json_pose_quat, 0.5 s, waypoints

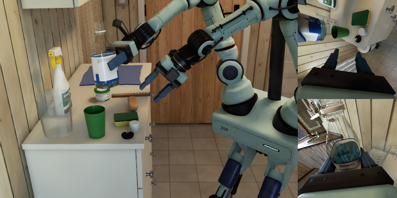R 485 -301 255, 95 15 -27, 11 -98 -14, 67. L 408 -165 172, 55 -46 -70, -50 50 -71, 53. Camera 1064 549 579, -62 -68 -41, -73 68 -3
{"right": {"position": [0.485, -0.301, 0.255], "rotation": [0.092, -0.797, -0.002, -0.597], "gripper": 0.067}, "left": {"position": [0.408, -0.165, 0.172], "rotation": [0.173, -0.363, 0.847, -0.347], "gripper": 0.053}}

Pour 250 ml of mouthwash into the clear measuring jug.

{"right": {"position": [0.550, -0.299, 0.216], "rotation": [0.232, -0.794, 0.116, -0.550], "gripper": 0.062}, "left": {"position": [0.408, -0.164, 0.173], "rotation": [0.174, -0.364, 0.847, -0.347]}}
